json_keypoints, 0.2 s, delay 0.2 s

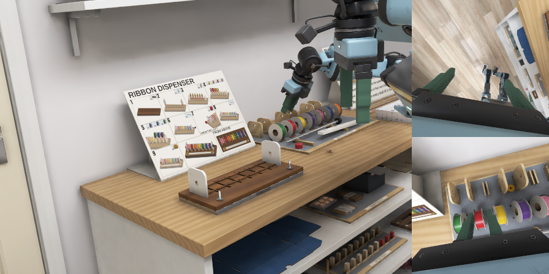R 425 -623 110, 36 -34 -87, -69 -72 0, 28. L 393 284 320, 0 0 -100, 0 -100 0, 110. Base. Camera 581 1113 523, 8 -96 -28, -99 -6 -8
{"right": {"points": [382.5, -582.6, 214.4, 441.7, -605.6, 109.8, 408.6, -640.3, 109.7]}, "left": {"points": [392.9, 284.0, 439.5, 393.0, 218.9, 319.5, 392.9, 348.9, 319.5]}, "base": [0.0, 0.0, 0.000]}

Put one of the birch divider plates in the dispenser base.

{"right": {"points": [337.5, -671.7, 210.4, 396.4, -695.1, 105.7, 363.2, -729.7, 105.8]}, "left": {"points": [393.0, 284.0, 439.3, 393.1, 219.0, 319.3, 393.0, 349.0, 319.4]}}
